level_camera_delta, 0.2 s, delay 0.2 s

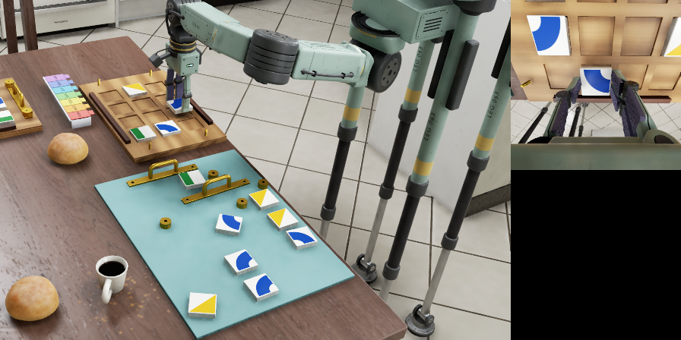R -90 934 1560, 0 100 0, -53 0 85, 49. Base. Camera 986, 7 59 81, 99 -11 0

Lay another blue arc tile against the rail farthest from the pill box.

R500511500500500500494 B500500500
